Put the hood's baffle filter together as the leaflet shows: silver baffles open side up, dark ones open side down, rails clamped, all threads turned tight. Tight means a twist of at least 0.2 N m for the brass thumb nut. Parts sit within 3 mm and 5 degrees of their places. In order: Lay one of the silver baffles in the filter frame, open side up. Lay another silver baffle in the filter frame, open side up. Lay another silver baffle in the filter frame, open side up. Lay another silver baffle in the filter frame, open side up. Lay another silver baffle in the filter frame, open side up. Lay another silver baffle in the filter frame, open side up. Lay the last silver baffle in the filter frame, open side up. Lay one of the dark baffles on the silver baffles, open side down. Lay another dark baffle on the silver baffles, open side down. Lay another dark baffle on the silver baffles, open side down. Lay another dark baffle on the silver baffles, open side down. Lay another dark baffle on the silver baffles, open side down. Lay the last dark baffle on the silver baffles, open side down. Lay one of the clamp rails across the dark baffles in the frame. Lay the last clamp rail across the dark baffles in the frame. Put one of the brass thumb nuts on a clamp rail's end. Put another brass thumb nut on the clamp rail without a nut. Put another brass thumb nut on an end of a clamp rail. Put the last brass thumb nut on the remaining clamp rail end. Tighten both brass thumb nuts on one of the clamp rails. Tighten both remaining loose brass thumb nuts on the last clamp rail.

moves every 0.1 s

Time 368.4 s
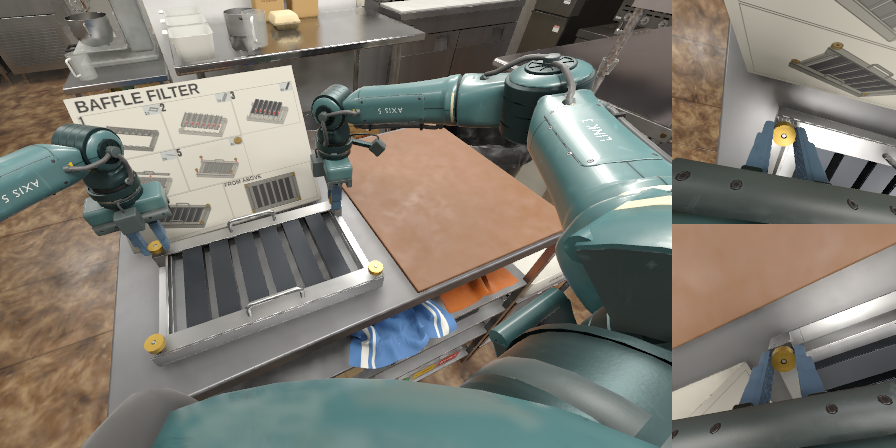C545 R499611376500600500522499403026e562538341 L414609343500600500590500543024e402544269 E470546

hold
R500500500500500500500
hold
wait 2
R500500501501474500510 L500500500500475500510
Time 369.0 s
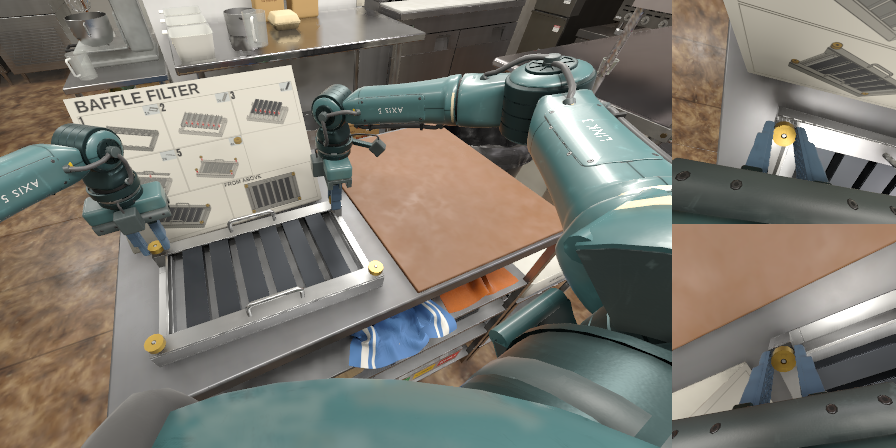C545 R499611376500600500522500402026e562538341 L414609343500600500590500543024e402544269 E470546

R500500501501450500507 L500500500500450500509
R500500500500441500500 L500500500500442500500
R500500500500440500500 L500500500499440500500
R500500500500440500500 L500500500499440500500
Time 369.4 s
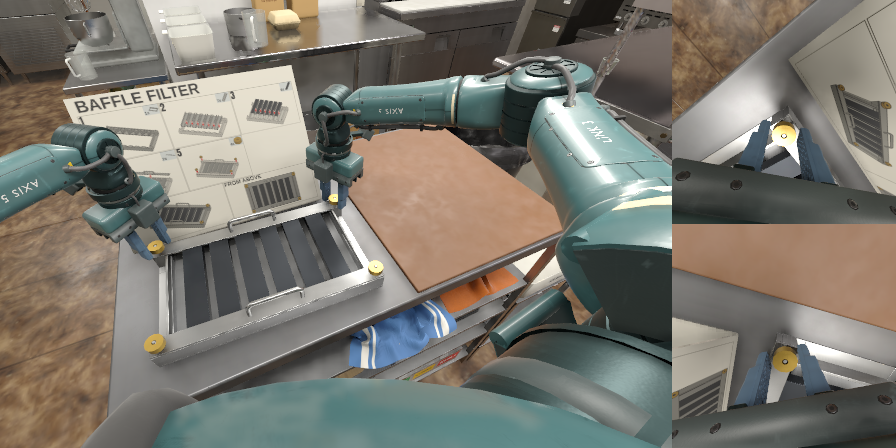C545 R499611377500600500586500449033e563539340 L414609343500600500531500595033e402544269 E470546

R500500500500440500500e500498500 L500500500500440500500
R500500500500440500500 L500500500500440501500
R500500500501441500500 L500500500500441501500
R500500500501441500500 L500500500500441500500
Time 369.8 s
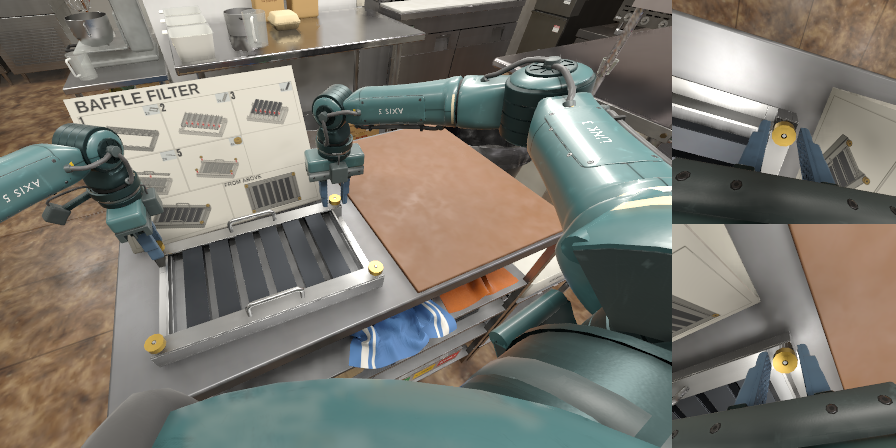C545 R500611376500600500594500535033e563539340 L414609343500600500445500584033e402544269 E470546

R500500500500440500500 L500499500500440500500
R500500500500440499500 L500500500500440500500
R500500500500441500500e500498500 L500500500500441500500
R500500500500441500500 L500500500499441500500
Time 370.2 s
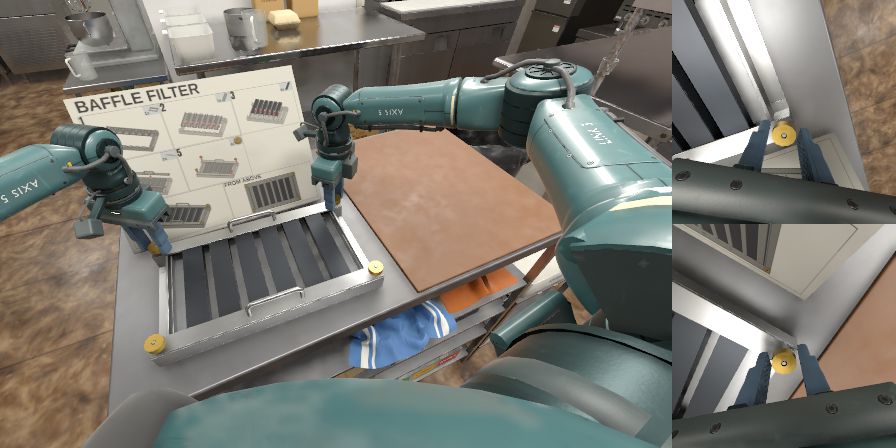C545 R500611376500600500530500595033e562539340 L414609343500600500400500509033e402544269 E470546

R500499500500441500500 L500500500499441500500
R500500500500440500500 L500500500499441501500
R500500500500440500500 L500500500500440501500
R500500500501441500500 L500499500500440501500
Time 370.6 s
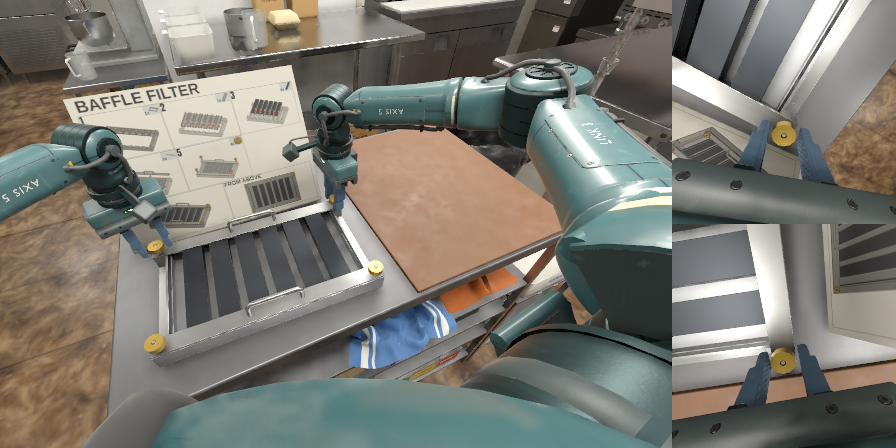C545 R499611376500600500445500583033e563539340 L414609343500600500431500428033e402544269 E470546

R500500500501440500500e501498500 L500500500500440500500
R501500500500440500500 L500500500499440500500e501497501
R500499500500440499500 L500500500499440500500
R500500500500440499500 L500499500500440501500
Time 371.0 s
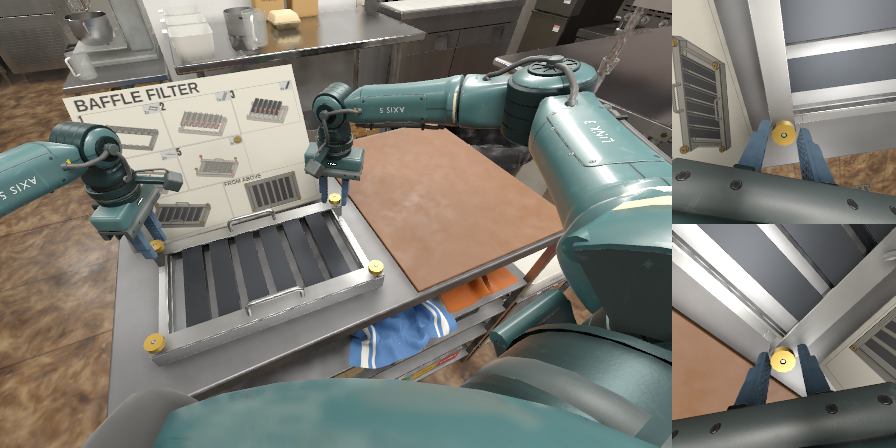C545 R500611376500600500400500509033e563538340 L414608343500600500513500401033e402543269 E470546

R500501500500448500467 L500500500500448500467
R500500500500490500500 L499500500500490500500
R500500500500535500500 L500500500500535500500
R499500499500556500500 L500500500500556500500
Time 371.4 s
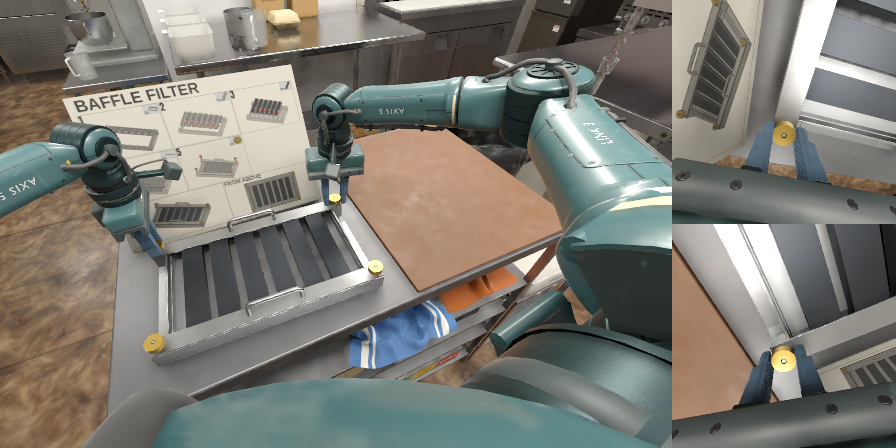C545 R500611377500600500400500491026e563539340 L414608343500600500530500405024e402543269 E470546

R499500499500560500500e499497500 L500500500500560500500
R499500499500560501500 L500500500500560499500
R499500499500560501500 L500500500500560499500
R498500499500560501500 L500500500500560499500
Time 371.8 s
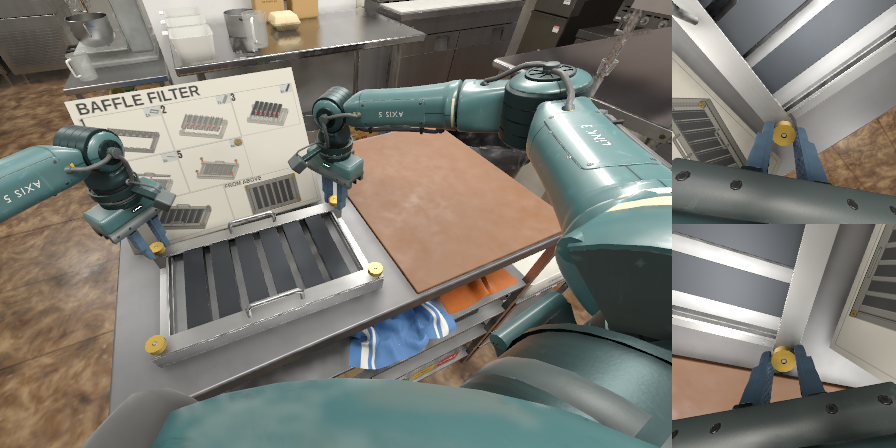C545 R500612377501600500431500572026e563540340 L414609343500600500445500417024e402544269 E470546

R498500500500560501500 L500500500501560499500
R498500500500560501500e498497501 L500500500501560499500
R498500500500559501500 L500500500500559499500
R498500500500559501500 L500500500500559499500
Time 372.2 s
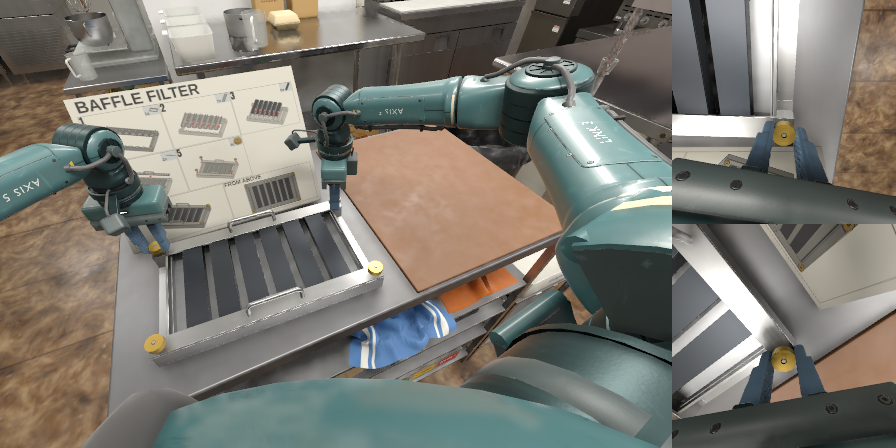C545 R500611376501600500513500599026e562539341 L414609343499600500400499491024e402544270 E470546

R498500501500560501500 L500500500500560499500
R498500501500559501500 L500500500500560499500
R498500501501560501500 L500500500500560499500
R498500501501560501500e500496500 L500500500500560498500
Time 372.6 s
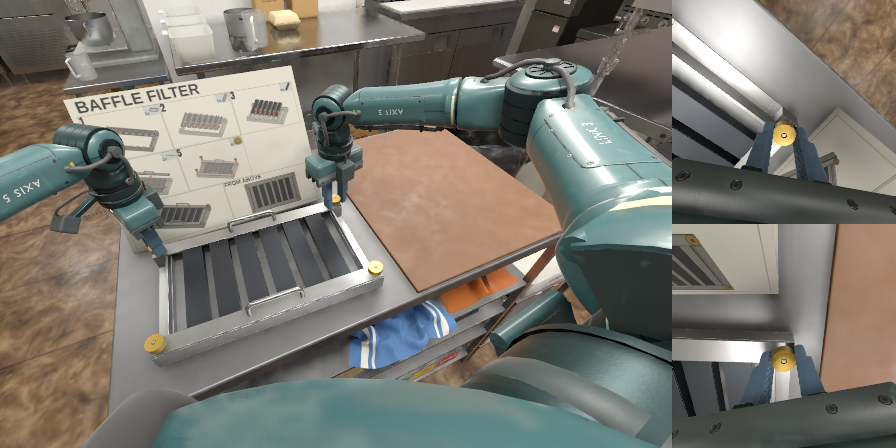C545 R500611376501600499586500551026e562539340 L414609343499600500431499573024e402544269 E470546

R498500501501560501500 L500500500500560498500
R499500501500560501500 L500500500500559499500
R499500502500560501500 L500500500500560500500
R499500502500559501500 L500500500500559500500
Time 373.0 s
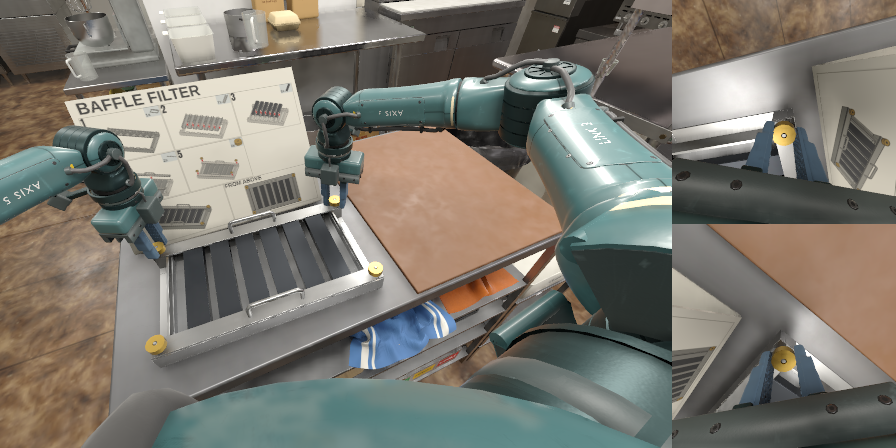C545 R500612376500600499593499464026e562539341 L414609343500600500514500599024e402544269 E470546

R499500501501560501500 L500500500500559499500
R499500501501561500500 L500500500500560499500
R500500501500556500500e500496500 L500500500500556500500
R500500501500534501500 L500500500500535500500
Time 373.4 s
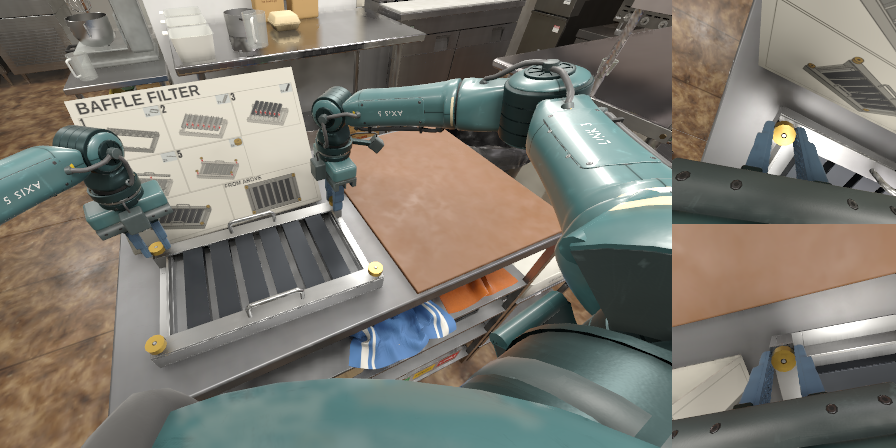C545 R500612376500600500532500405026e562538341 L414609343500600500585500553024e402544269 E470546

R500500501500512500500 L500500500500513500500
hold
hold
R500500501500475500510 L500500500500475500510
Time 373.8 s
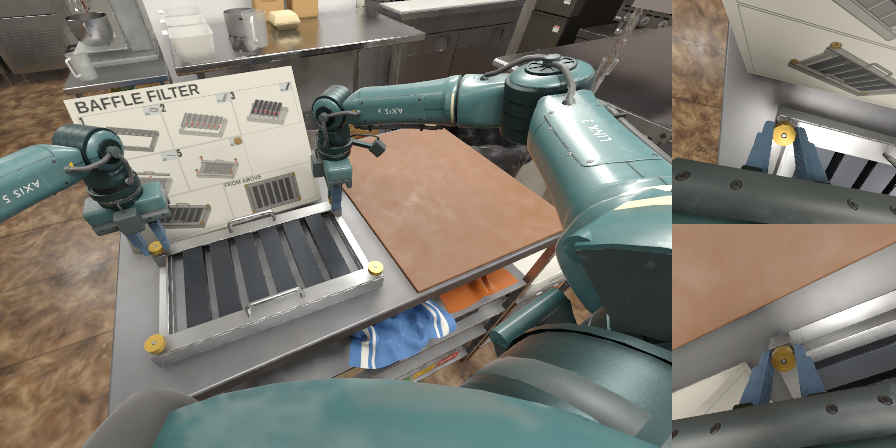C545 R500612376500600500522500402026e562538341 L414609343500600500591500543024e402544269 E470546

R500500501501450500507 L500500500500450500509
R500500501501440500500 L500500500500440500500
R500500499500440500500 L500500500500440500500
R500500499500440500500 L500500500500440500500
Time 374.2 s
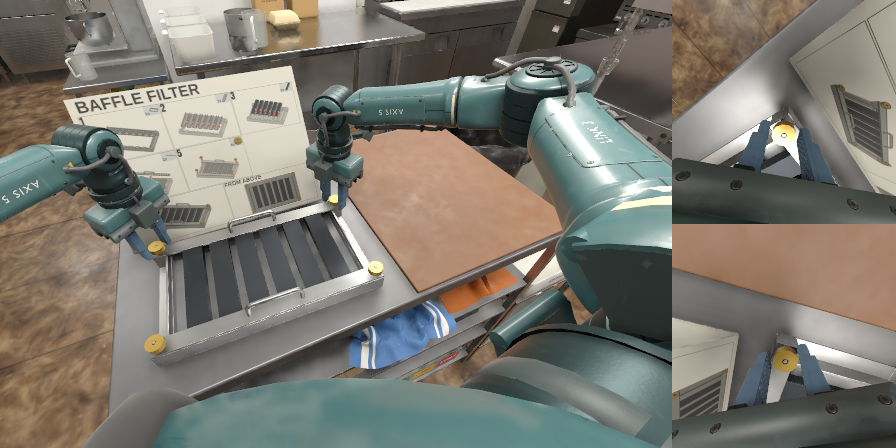C545 R499611376500600500586500449033e563539340 L414609343500600500531500595033e402544269 E470546

R500500500500440499500 L500500500499440500500
R500500500500440499500e499498500 L500500500499440500500
R500500500500440500500 L500500500500441501500
R500500500500440500500 L500500500500441501500
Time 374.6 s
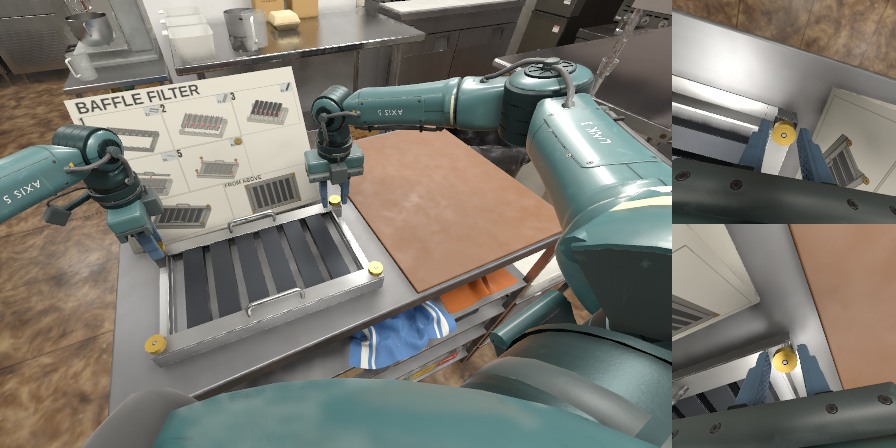C545 R499612376500600500593500536033e562539340 L414609343500600500445500583033e402544269 E470546

R500500500500441500500 L500500500500441500500
R500500500500441500500 L500500500500440500500
R500500500500440500500 L500500500500440500500
R500500500500440500500e500498500 L500500500499440500500
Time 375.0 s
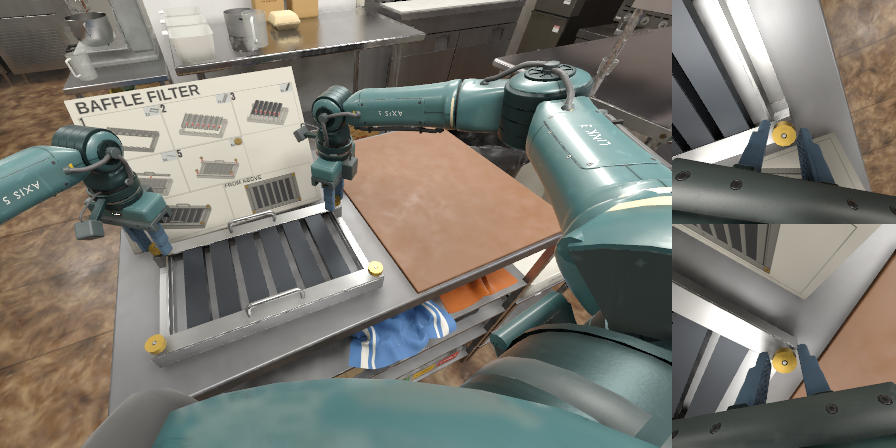C545 R499612376500600500531500595033e563540340 L414609343500600500400500510033e402545269 E470546

R500500500500440500500 L500500500499440501500
R500499500500440500500 L500499500499441501500
R500500500500441500500 L500499500500441501500
R500500500500441500500 L500500500500440500500
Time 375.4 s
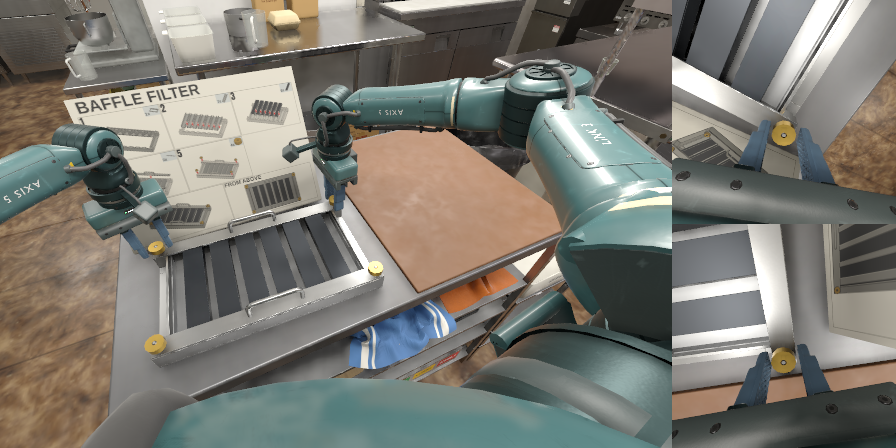C545 R499612376500600500445500583033e563540340 L414609343500600500431500428033e402545269 E470546

R500500500500440500500 L500500500500440500500e499497500
R500500500501440500500e501499500 L500500500500440500500
R500500500501441500500 L500499500499440500500
R501499500500441500500 L500500500499441500500
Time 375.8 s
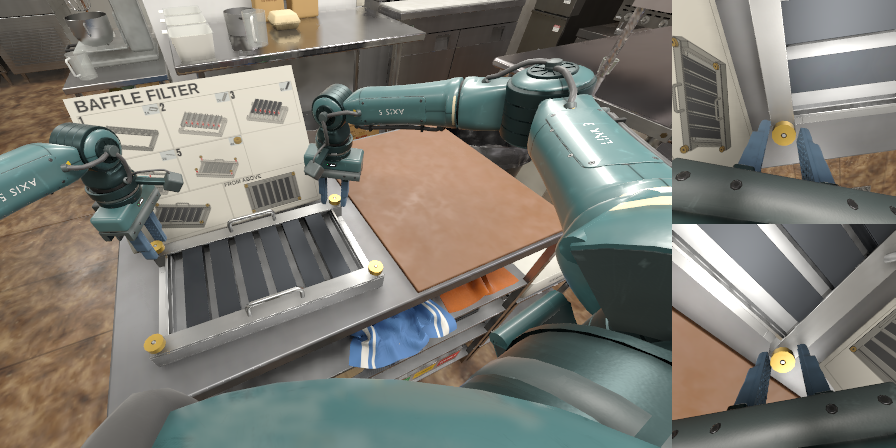C545 R499611376500600501400500508033e563539340 L414608343500600500514500401033e402543269 E470546

R501500500500449500467 L500500500500449501467
R500500501500490500500 L500501500500490500500
R499500500500534500500e497497501 L500500500500535500500
R499500500500555500500 L500500500500556500500
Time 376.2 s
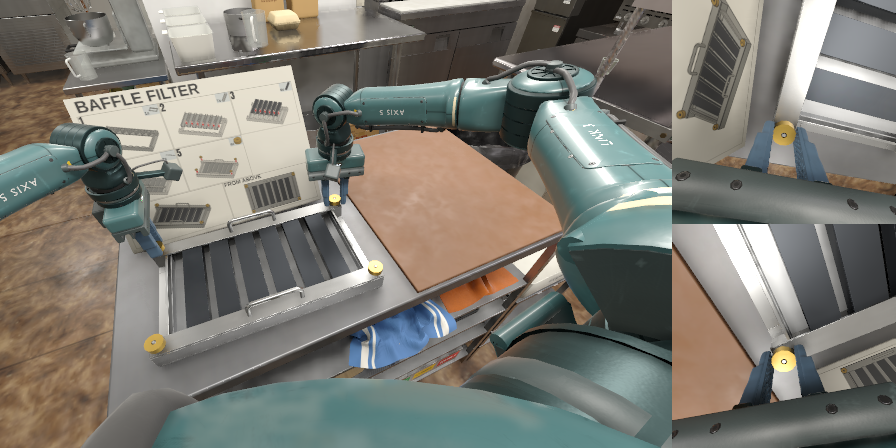C545 R500611376500600500400500491026e563539340 L414609343500600500530500405024e402544269 E470546

R499500500500560500500 L500500500500559500500
R499500500499561500500 L500500500500560499500
R499500500499560500500 L500500500500560499500
R499500500500559500500e500498500 L500500500500559499500
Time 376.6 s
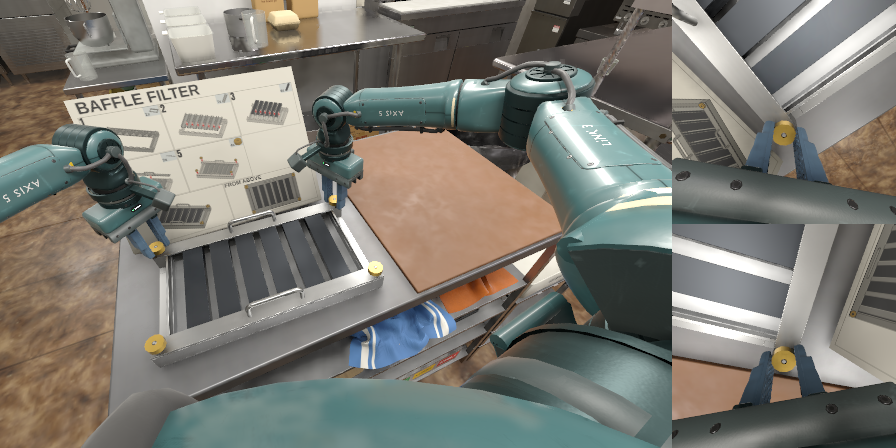C545 R500612376500600500431500573026e563540340 L414609343500600500444500417024e402544269 E470546

R499500500500559500500 L500500500501559499500
R499500500500560501500 L500500500501560499500
R499500500500559501500 L500500500500560499500
R499500500500560501500e500499500 L500500500500560499500
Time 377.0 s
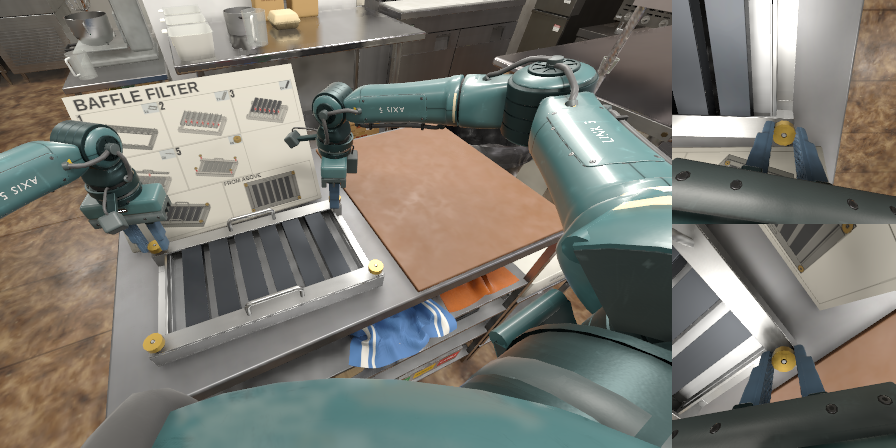C545 R500610376500600500514500599026e563538340 L414608343499600500400499492024e402543269 E470546

R499500500500560501500 L500500500500559499500
R499500500500559501500 L500500500500559499500
R499500500500559501500 L500500500500560498500
R499500500500560501500e498497501 L500500500500560498500
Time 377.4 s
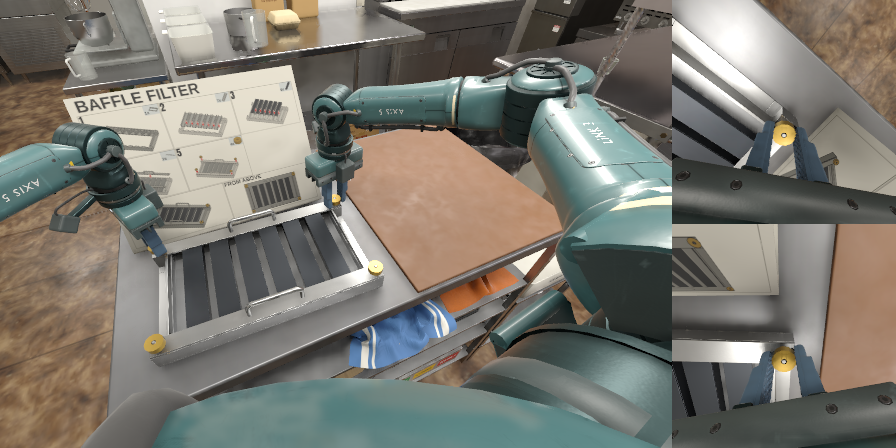C545 R500611376500600500586500551026e563539340 L414608343499600500432499573024e402544269 E470546

R499500500500560501500 L500500500500559499500
R499500500500560501500 L500500500500560499500
R499500501500559501500 L500501500500560499500
R499500501500559501500 L500501500500559499500
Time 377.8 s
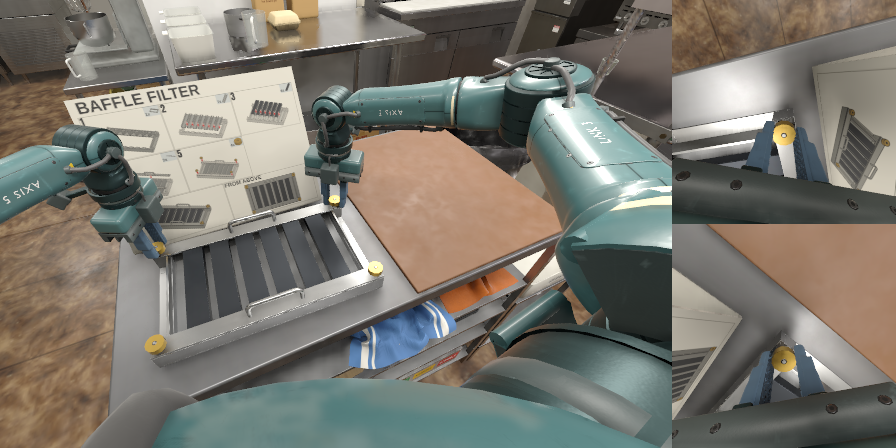C545 R500612376501600500594499465026e562539341 L414609343500600500514500599024e402544269 E470546

R499500501500560501500 L500501500500560499500
R499500500500560501500e501497500 L500501500500560499500
R499500500500556501500 L500501500500556499500
R499500501500535501500 L500501500500535499500
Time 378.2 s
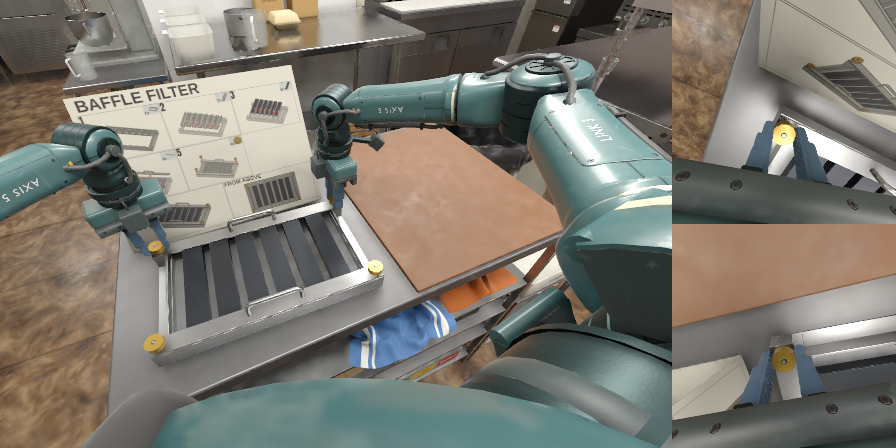C545 R500611376501600500532499405026e562538341 L414608343500600500585500552024e402544269 E470546

L500500500500512499500
R499500501501502501500
hold
hold
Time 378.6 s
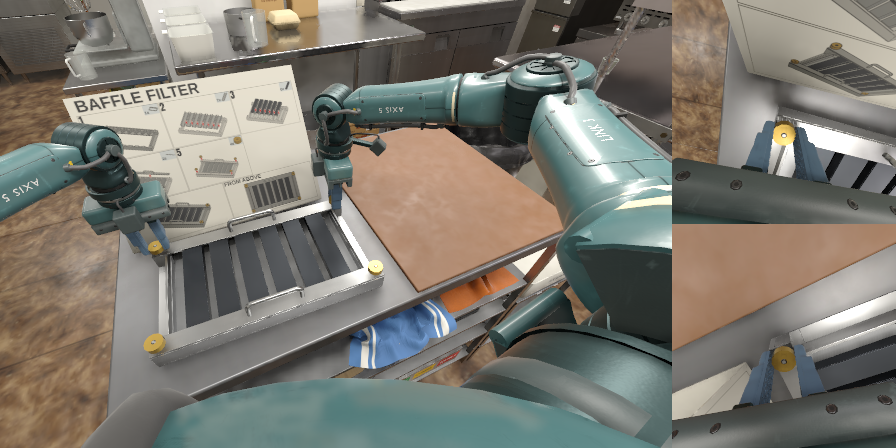C545 R500611376500600500522500402026e562538341 L414608343500600500590500543024e402544269 E470546

R499500500501475500510 L500500500500475500510
R499500500501450500507 L500500500500450500509
R500500500500440500500 L500500500500442500500
R501500501500440500500 L500500500500441500500
